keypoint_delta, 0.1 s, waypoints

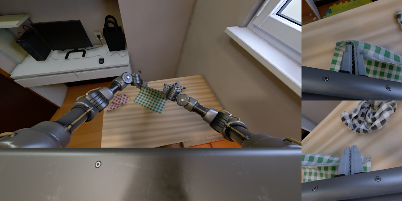R 149 685 518, 4 73 68, 95 19 -26, 2. L -66 690 594, 20 84 51, 92 2 -39, 2. Base. Head 0 58. Camera 815, 0 85 53, 100 0 0

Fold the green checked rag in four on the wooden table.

R485527474498501500507502497 L491517493495517464488518469 B500500500 E497500
